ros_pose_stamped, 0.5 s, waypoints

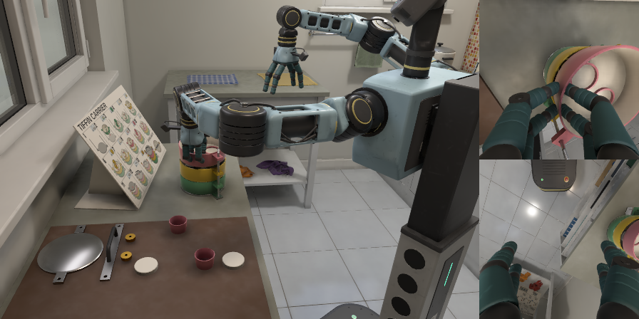R 473 48 302, 0 0 -100, 0 100 0, 112, tips 19 -66 131, 19 66 131, -19 66 131, -19 -66 131. L 463 406 136, 21 -22 -95, 66 -68 30, 0, tips 19 7 130, 19 -5 130, -19 -6 130, -19 6 131. Base. Camera -422 944 636, 70 -56 -44, -61 -79 2
right_pose: {position: {x: 0.4729, y: 0.0478, z: 0.3019}, orientation: {x: 0.000, y: -1.000, z: 0.001, w: 0.001}}
right_gripper: {position: 0.1117}
right_thumb: {thumb_x: 0.0186, thumb_y: -0.0658, thumb_z: 0.1312}
right_index: {index_x: 0.0186, index_y: 0.0657, index_z: 0.1312}
right_middle: {middle_x: -0.0186, middle_y: 0.0657, middle_z: 0.1312}
right_ring: {ring_x: -0.0186, ring_y: -0.0657, ring_z: 0.1312}
left_pose: {position: {x: 0.4628, y: 0.4059, z: 0.1357}, orientation: {x: 0.916, y: 0.371, z: 0.058, w: 0.141}}
left_gripper: {position: 0.0000}
left_thumb: {thumb_x: 0.0186, thumb_y: 0.0075, thumb_z: 0.1300}
left_index: {index_x: 0.0186, index_y: -0.0051, index_z: 0.1303}
left_middle: {middle_x: -0.0186, middle_y: -0.0064, middle_z: 0.1299}
left_ring: {ring_x: -0.0186, ring_y: 0.0058, ring_z: 0.1306}
base: {forward: 0.0000, left: 0.0000, turn_left: 0.000}

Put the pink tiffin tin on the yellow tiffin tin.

right_pose: {position: {x: 0.4724, y: 0.0479, z: 0.3021}, orientation: {x: 0.000, y: -1.000, z: 0.001, w: 0.001}}
left_pose: {position: {x: 0.4611, y: 0.4063, z: 0.1297}, orientation: {x: 0.916, y: 0.370, z: 0.057, w: 0.142}}
left_thumb: {thumb_x: 0.0193, thumb_y: -0.0160, thumb_z: 0.1156}
left_index: {index_x: 0.0176, index_y: 0.0291, index_z: 0.1051}
left_middle: {middle_x: -0.0196, middle_y: 0.0256, middle_z: 0.1079}
left_ring: {ring_x: -0.0196, ring_y: -0.0319, ring_z: 0.0978}
